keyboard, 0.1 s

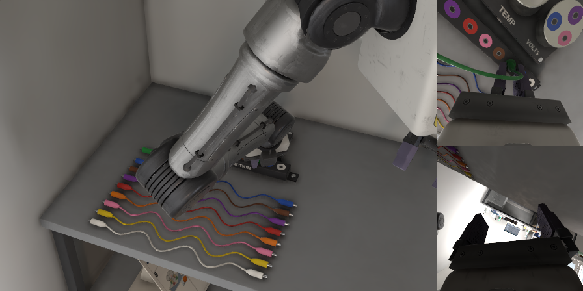R 398 844 863, -48 71 -52, 85 52 -7, 94. L 89 941 1015, -8 93 37, 97 0 22, 17. Base. Camera 1827, 0 66 75, 100 0 0

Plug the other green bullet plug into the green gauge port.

L> d1 r2 s1
